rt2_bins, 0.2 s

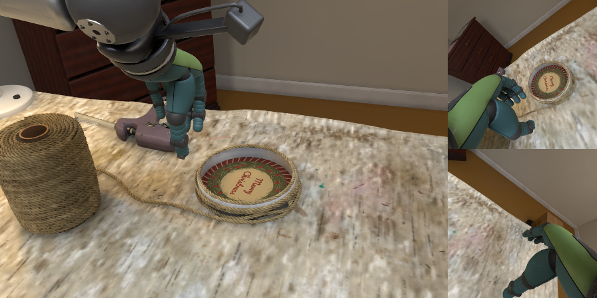R 625 -219 204, 0 0 -100, 100 0 0, 96, tips 15 -12 123, 21 106 124, 4 106 125, -13 107 122, -28 104 102. L 491 87 182, 0 0 -100, -96 -27 0, 43, tips 15 -18 125, 21 -76 125, 4 -75 125, -13 -76 122, -28 -78 109. Camera 117 -152 454, 74 38 -56, 42 -90 -5

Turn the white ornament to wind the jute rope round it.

0 128 128 128 128 128 128 0 128 128 128 128 128 128 128 128 128 128 128 128 128 128 128 107 116 134 129 127 70 142 128 128 128 128 128 128 128 128 128 128 128 128 128 128 128
